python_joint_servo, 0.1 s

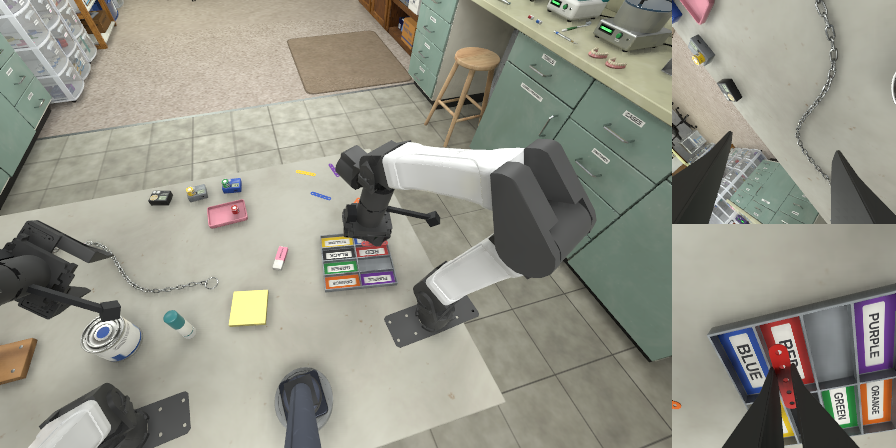R joints 19 -15 133 56 85 -54, 251 -257 47, 6 11 -99, -96 29 -2, 12. L joints -14 -37 134 42 76 32, 306 294 147, 68 -8 -73, -45 74 -50, 75. Camera -90 -26 638, 57 -21 -80, -34 -94 0
right.servo_j([0.324, -0.256, 2.328, 0.976, 1.481, -0.947])
right.gripper.move(0.012)
left.servo_j([-0.237, -0.653, 2.339, 0.727, 1.330, 0.561])
left.gripper.move(0.075)

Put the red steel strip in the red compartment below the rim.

right.servo_j([0.324, -0.236, 2.322, 0.982, 1.479, -0.983])
right.gripper.move(0.009)
